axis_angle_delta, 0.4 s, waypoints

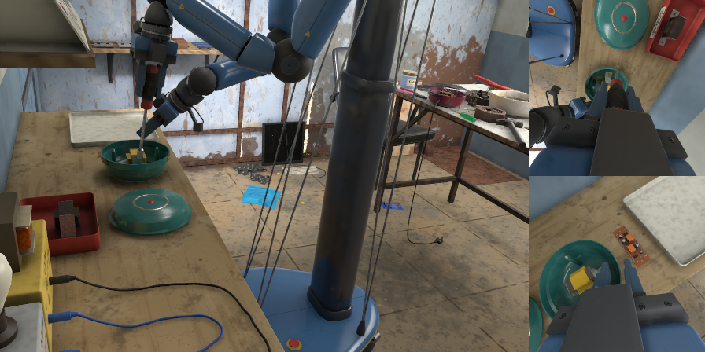R 481 -159 891, 65 -30 -70, -41 -91 0, 27. L 497 24 1055, 15 3 -99, 98 9 16, 33. Base. Camera 665 1119 1350, -37 -83 -41, -93 37 8

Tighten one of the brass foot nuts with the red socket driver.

right position: 0.0 0.0 0.0; rotation: 0.43 0.23 -0.87 0.5
left position: 0.8 -5.9 -0.9; rotation: -0.14 0.70 -0.70 8.0; gripper: 0.0
base: 0.0 0.0 0.0
